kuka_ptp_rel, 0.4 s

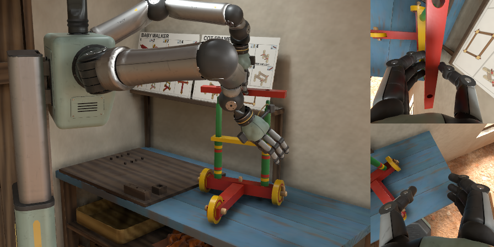R joints 106 56 -116 120 -55 -34 -128, 605 -266 302, 64 -2 -77, 6 -100 7, 65, tips 0 -42 145, 23 41 147, 0 41 147, -23 41 147. L joints 124 -5 -133 57 -75 38 7, 685 87 451, 18 17 -97, 71 65 25, 23, tips 0 20 144, 23 -21 147, 0 -21 146, -23 -21 146. Torso joints 825. Base. Camera -178 -1492 731, 36 91 -23, 93 -37 0

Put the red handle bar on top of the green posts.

R: PTP_REL {A1 -0.01, A2 0.05, A3 0.00, A4 0.00, A5 0.04, A6 0.01, A7 -0.06}
R: GRIP(66.2)
L: PTP_REL {A1 0.08, A2 0.42, A3 0.15, A4 0.52, A5 0.05, A6 -0.30, A7 0.09}
L: GRIP(8.8)
